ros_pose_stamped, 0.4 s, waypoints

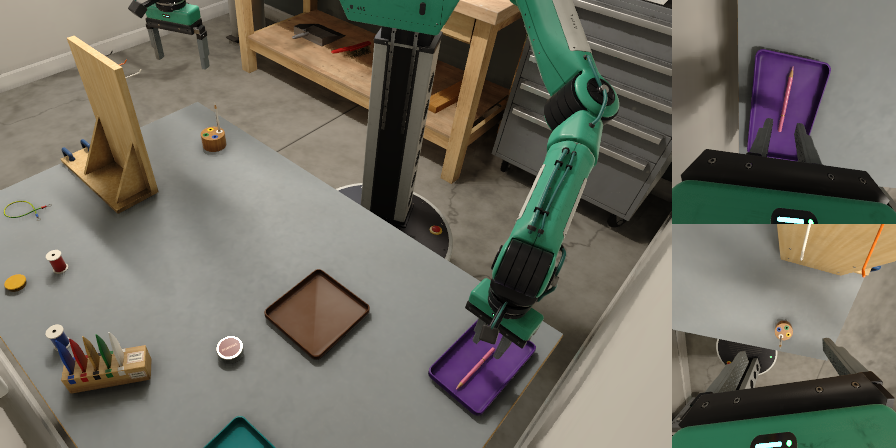R 390 -426 1060, 0 0 -100, 0 -100 0, 110. L 751 380 845, 0 0 -100, -43 -90 0, 33. Base. Camera 1304 264 1618, -67 -22 -71, -34 94 3
right_pose: {position: {x: 0.3905, y: -0.4256, z: 1.0601}, orientation: {x: -1.000, y: 0.000, z: 0.001, w: 0.001}}
right_gripper: {position: 0.1100}
left_pose: {position: {x: 0.7510, y: 0.3796, z: 0.8446}, orientation: {x: -0.976, y: 0.219, z: 0.000, w: 0.001}}
left_gripper: {position: 0.0327}
base: {forward: 0.0000, left: 0.0000, turn_left: 0.000}

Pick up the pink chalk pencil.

right_pose: {position: {x: 0.3904, y: -0.4255, z: 1.0601}, orientation: {x: -1.000, y: 0.000, z: 0.001, w: 0.000}}
left_pose: {position: {x: 0.7564, y: 0.3782, z: 0.7962}, orientation: {x: -0.974, y: 0.227, z: 0.001, w: 0.002}}
base: {forward: 0.0000, left: -0.0001, turn_left: 0.000}
